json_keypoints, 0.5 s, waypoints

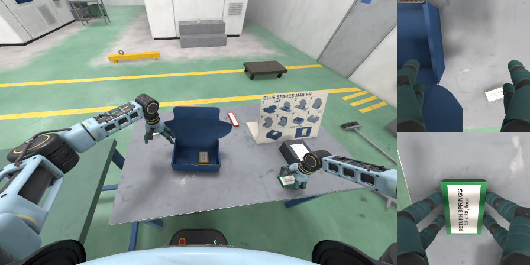R 384 -469 18, 0 0 -100, 99 16 0, 52, tips 19 -34 131, 19 35 132, -19 35 131, -19 -34 132. L 543 200 160, 0 0 -100, 3 100 0, 112, tips 19 66 131, 19 -66 131, -19 -66 131, -19 67 131. Base. Head 0 50. Camera 131 -1 706, 64 0 -77, 0 -100 0
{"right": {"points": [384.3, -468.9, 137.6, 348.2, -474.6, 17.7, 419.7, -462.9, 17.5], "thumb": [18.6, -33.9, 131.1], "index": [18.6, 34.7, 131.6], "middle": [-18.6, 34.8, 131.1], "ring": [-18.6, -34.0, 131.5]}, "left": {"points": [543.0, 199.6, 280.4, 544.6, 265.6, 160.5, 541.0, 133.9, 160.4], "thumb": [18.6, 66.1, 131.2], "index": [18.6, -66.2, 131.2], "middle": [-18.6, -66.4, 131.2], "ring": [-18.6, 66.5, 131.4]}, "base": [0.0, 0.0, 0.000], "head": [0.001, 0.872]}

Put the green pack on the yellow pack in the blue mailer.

{"right": {"points": [385.8, -462.6, 160.7, 358.7, -466.8, 40.7, 413.0, -458.3, 40.7], "thumb": [18.6, -22.9, 128.8], "index": [18.6, 18.3, 128.2], "middle": [-18.6, 17.7, 127.9], "ring": [-18.6, -18.9, 128.5]}, "left": {"points": [542.9, 200.0, 280.5, 544.5, 265.9, 160.5, 541.0, 134.2, 160.5], "thumb": [18.6, 66.0, 131.6], "index": [18.6, -66.2, 131.5], "middle": [-18.6, -66.4, 131.5], "ring": [-18.6, 66.5, 131.7]}, "base": [-0.1, 0.3, 0.000]}
